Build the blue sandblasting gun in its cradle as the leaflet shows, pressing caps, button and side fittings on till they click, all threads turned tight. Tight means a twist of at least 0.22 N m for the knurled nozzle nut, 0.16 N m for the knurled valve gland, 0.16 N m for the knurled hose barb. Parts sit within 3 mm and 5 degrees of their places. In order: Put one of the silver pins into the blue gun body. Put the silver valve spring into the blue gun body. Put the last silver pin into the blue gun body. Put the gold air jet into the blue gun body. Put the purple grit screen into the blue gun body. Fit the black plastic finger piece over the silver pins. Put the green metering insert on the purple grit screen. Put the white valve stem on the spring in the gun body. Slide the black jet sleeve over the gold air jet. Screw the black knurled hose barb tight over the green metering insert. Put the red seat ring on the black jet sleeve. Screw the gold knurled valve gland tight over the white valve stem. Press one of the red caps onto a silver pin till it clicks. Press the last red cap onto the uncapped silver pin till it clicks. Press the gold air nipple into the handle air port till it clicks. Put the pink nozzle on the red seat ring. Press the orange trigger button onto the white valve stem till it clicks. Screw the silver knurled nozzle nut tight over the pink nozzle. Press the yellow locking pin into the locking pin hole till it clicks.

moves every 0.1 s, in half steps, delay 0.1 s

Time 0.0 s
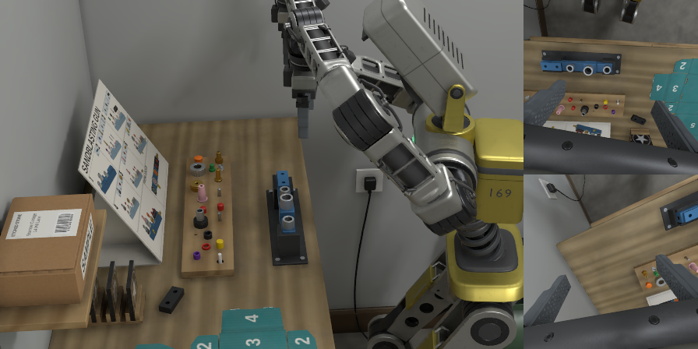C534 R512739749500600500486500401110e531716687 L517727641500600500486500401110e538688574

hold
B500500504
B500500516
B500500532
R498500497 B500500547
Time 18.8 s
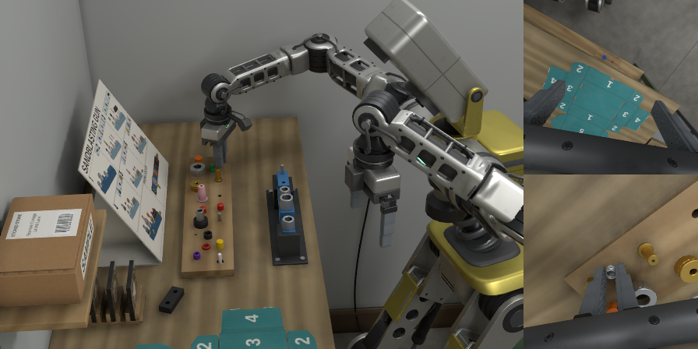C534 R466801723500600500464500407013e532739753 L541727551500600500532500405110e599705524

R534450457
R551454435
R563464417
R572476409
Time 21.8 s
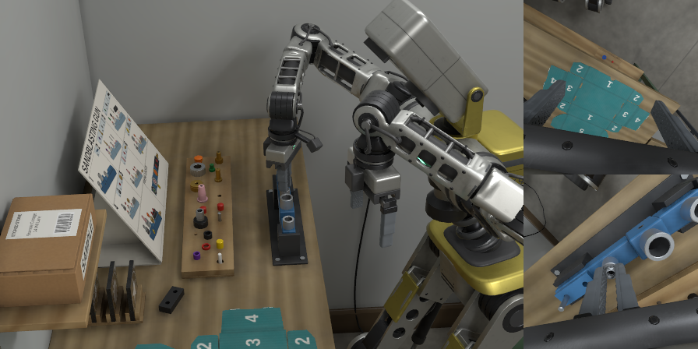C534 R506790673501600500464500407023e522729743 L541727551500600500532500405110e600705524

hold
hold
R498492501
R494482499
R479480497
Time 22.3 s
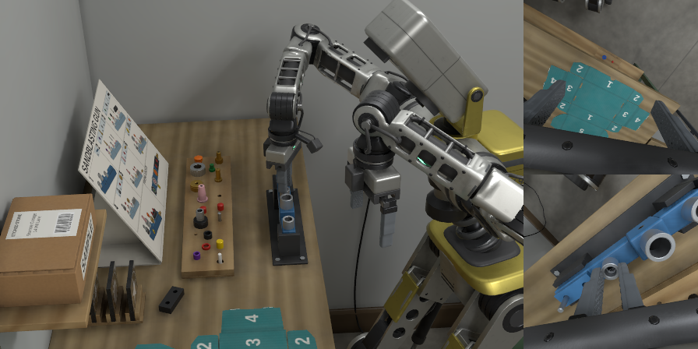C534 R506789673501600500463500407020e522729743 L541727551500600500532500405110e600705524

R459488495500500500496
R431506492
R410522489e470494464
R396538486501498502500
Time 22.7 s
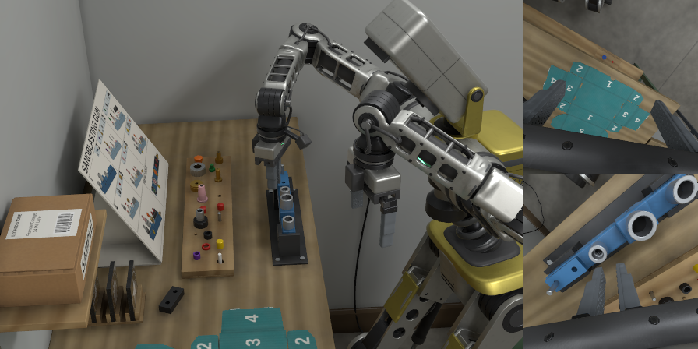C534 R495788672501600500463500407016e518728738 L541727551500600500532500405110e600705524

R390546484
R399544486
R415538490
R441526493
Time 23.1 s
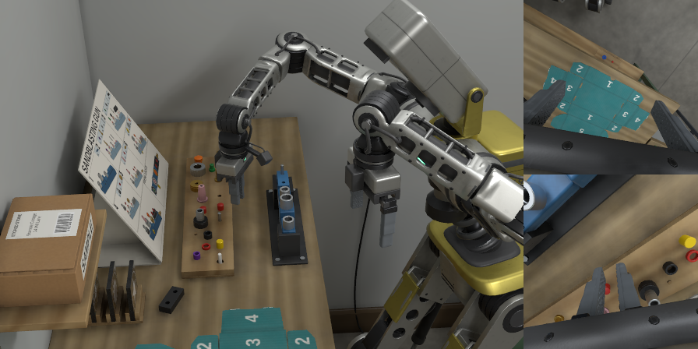C534 R474797669501600500464501407016e510730728 L541727551500600500532500405110e599705524

R465516496
R485506498
hold
hold
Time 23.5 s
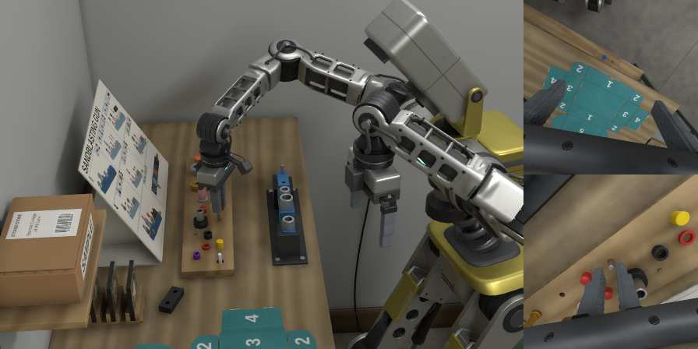C534 R467800668501600500464500407016e508732725 L541727551500600500532500405110e599705524

R500518500
R500536500e498504497
R500534500500502500500e498504497
R500516500
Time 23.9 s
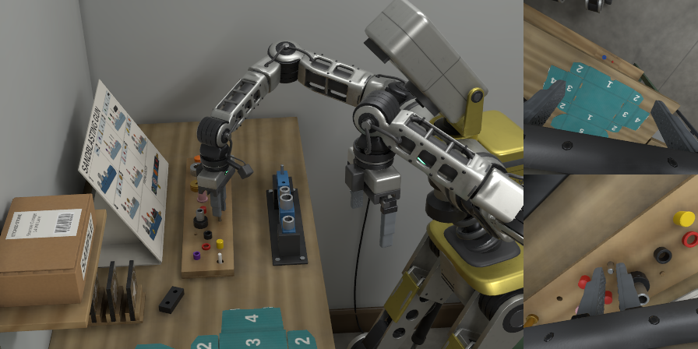C534 R467804668500600500464500407016e508733725 L541727551500600500532500405110e599705524

hold
R500502500500500500491
R500500500
hold
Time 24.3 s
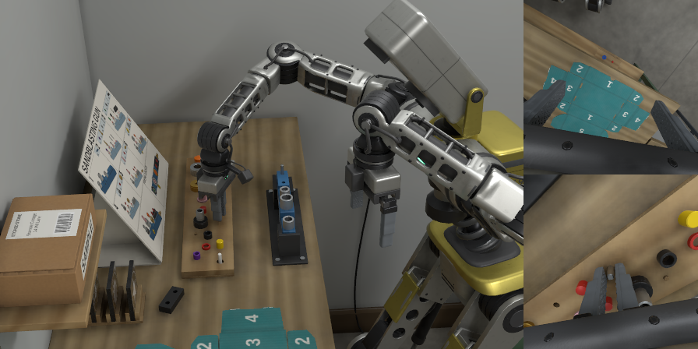C534 R467806668500600500463500407007e508733725 L541727551500600500532500405110e599705524

hold
R500498500500500500497
R500488500
R500476500
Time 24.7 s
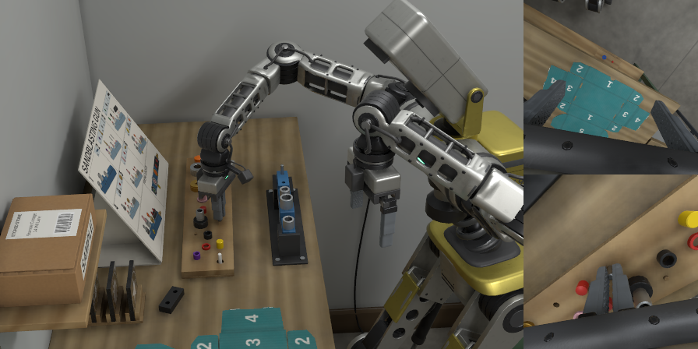C534 R467805668500600500463500407007e508733725 L541727551500600500532500405110e599705524

R504460502
R509448504
R528442511
R549442521
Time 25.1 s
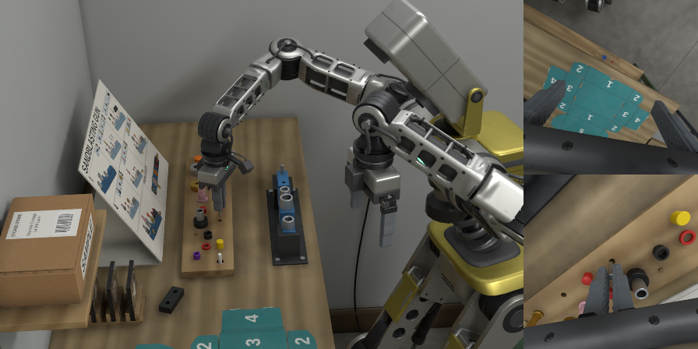C534 R468796668500600500464500407007e510729728 L541727551500600500532500405110e599705524

R573454532
R588468539
R599478544e556508569
R604480545e561510566
